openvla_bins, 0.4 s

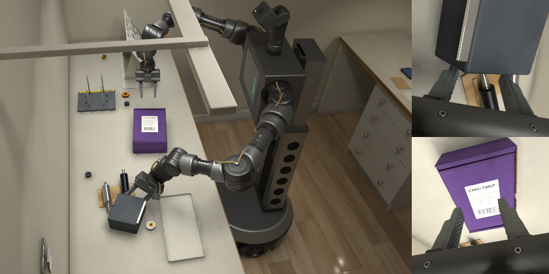R -269 -198 1860, -4 89 46, 99 -3 13, 50. L -283 244 1588, -65 61 45, -76 -55 -36, 56. Base. Camera 1341, 7 -72 -69

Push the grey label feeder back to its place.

128 128 128 128 128 128 116 124 143 113 128 128 128 130 128 128 128
